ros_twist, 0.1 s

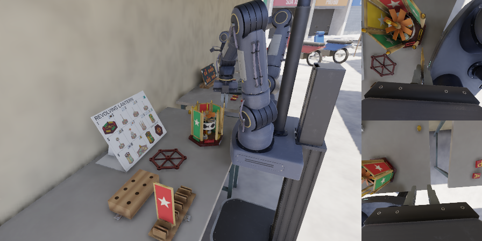R 340 -350 1148, 0 -1 -100, 0 -100 1, 28. L 235 23 1079, 0 1 -100, -97 -25 0, 4. Base. Camera 8 988 1460, 40 -81 -43, -90 -43 -2

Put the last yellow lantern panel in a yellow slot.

right_twist: {linear: {x: 0.000, y: 0.000, z: 0.000}, angular: {x: 0.00, y: 0.00, z: 0.00}}
right_gripper: {position: 0.028}
left_twist: {linear: {x: 0.058, y: -0.203, z: -0.083}, angular: {x: 0.01, y: -0.02, z: -0.51}}
left_gripper: {position: 0.000}
cmd_vel: {linear: {x: 0.000, y: 0.000}, angular: {z: 0.00}}
